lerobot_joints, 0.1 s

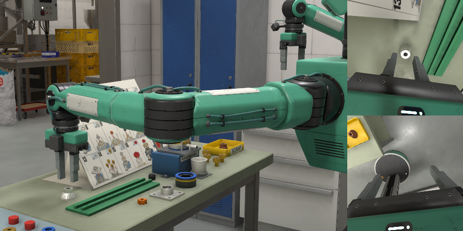R joints 123 60 -86 118 122 -110 64, 417 -283 304, 0 0 -100, 0 -100 0, 110. L joints 96 81 -95 85 91 -91 -76, 524 642 60, 0 0 -100, -98 -18 0, 36. Torso joints 578. Camera -549 1366 440, 68 -71 -17, -72 -69 0
{"right_j1.pos": 123.1, "right_j2.pos": 60.2, "right_j3.pos": -85.8, "right_j4.pos": 118.4, "right_j5.pos": 121.6, "right_j6.pos": -109.9, "right_j7.pos": 64.5, "right_grip.pos": 100, "left_j1.pos": 95.8, "left_j2.pos": 81.1, "left_j3.pos": -94.9, "left_j4.pos": 84.5, "left_j5.pos": 90.6, "left_j6.pos": -91.0, "left_j7.pos": -76.5, "left_grip.pos": 33, "t1.pos": 578.0}

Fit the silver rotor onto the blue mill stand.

{"right_j1.pos": 123.1, "right_j2.pos": 60.2, "right_j3.pos": -85.8, "right_j4.pos": 118.4, "right_j5.pos": 121.6, "right_j6.pos": -109.9, "right_j7.pos": 64.5, "right_grip.pos": 100, "left_j1.pos": 94.9, "left_j2.pos": 81.2, "left_j3.pos": -95.0, "left_j4.pos": 84.8, "left_j5.pos": 90.6, "left_j6.pos": -89.9, "left_j7.pos": -76.2, "left_grip.pos": 33, "t1.pos": 578.0}
